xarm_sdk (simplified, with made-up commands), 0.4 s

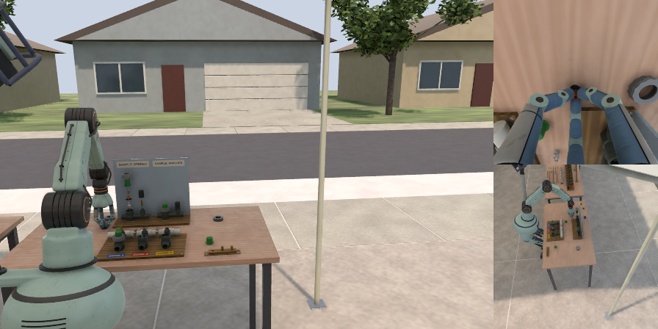R 488 51 23, -1 0 -100, 86 -51 0, 6, tips 0 -12 147, 10 6 147, -9 5 147. Base. Camera -1206 -464 685, 97 -8 -23, -9 -100 -1
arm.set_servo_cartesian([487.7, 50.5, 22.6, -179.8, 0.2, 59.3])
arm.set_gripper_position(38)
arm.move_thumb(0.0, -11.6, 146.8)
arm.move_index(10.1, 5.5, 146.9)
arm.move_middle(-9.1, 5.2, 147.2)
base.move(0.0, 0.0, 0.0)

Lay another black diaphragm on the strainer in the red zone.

arm.set_servo_cartesian([487.3, 50.1, 29.1, -179.8, 0.2, 59.3])
arm.set_gripper_position(0)
arm.move_thumb(0.0, -8.1, 145.2)
arm.move_index(7.8, 4.2, 144.7)
arm.move_middle(-4.3, 1.4, 144.7)
base.move(-0.1, 0.0, 0.0)
